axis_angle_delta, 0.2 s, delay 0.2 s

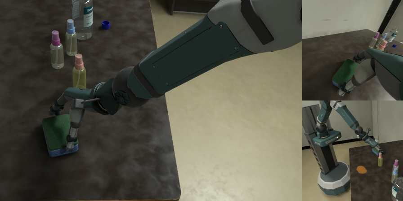R 660 150 40, 15 44 -88, 93 -37 -4, 96, tips 15 -12 123, 21 106 124, 4 106 125. Camera 238 448 621, 40 -61 -68, -76 -64 12

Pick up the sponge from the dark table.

position: 0.2 0.4 -0.7; rotation: -0.14 -0.29 0.95 0.3; index: 0.0 0.0 0.0
